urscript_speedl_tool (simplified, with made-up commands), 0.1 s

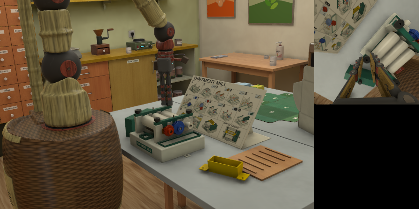R 22 381 1387, 0 100 0, -23 0 -97, 21. Base. Camera 1254, -2 28 96, 100 6 0

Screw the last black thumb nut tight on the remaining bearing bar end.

speedl(in_tool([-0.007, 0.002, 0.001, 0.00, 0.00, 2.01]), a=5)
rq_move(235)
set_base([0.000, 0.000, 0.00])
